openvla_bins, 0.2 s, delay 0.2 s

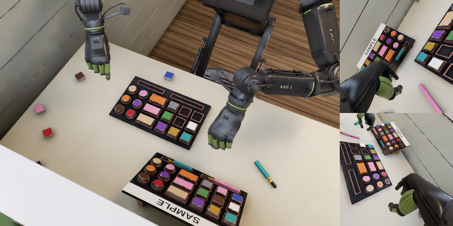R -209 -143 1075, 0 53 85, 14 84 -52, 26, tips 15 18 124, 15 75 125, 6 44 74, -10 40 66, -22 39 59. L 156 91 993, 14 63 77, 70 -61 37, 8, tips 16 -31 123, 15 -64 124, 6 -43 73, -10 -40 65, -21 -39 58. Base. Camera 965, 0 -52 -85

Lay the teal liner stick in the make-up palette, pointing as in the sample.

128 128 128 128 128 128 70 128 128 128 128 128 128 128 128 128 128 128 128 128 128 128 163 143 124 120 143 141 16 128 128 128 128 128 128 128 128 128 128 128 128 128 128 128 128 128 128
